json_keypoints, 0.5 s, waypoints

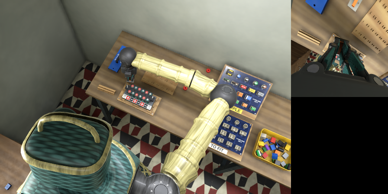R 619 110 946, 1 0 -100, 22 -98 0, 11. Base. Camera 64 -168 2269, 33 11 -94, 34 -94 1
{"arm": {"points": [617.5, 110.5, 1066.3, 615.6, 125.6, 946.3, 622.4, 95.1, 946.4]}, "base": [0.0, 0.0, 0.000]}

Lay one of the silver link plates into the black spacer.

{"arm": {"points": [570.7, 80.7, 1044.3, 571.2, 90.0, 924.3, 569.5, 70.0, 924.4]}, "base": [0.1, 0.0, 0.000]}
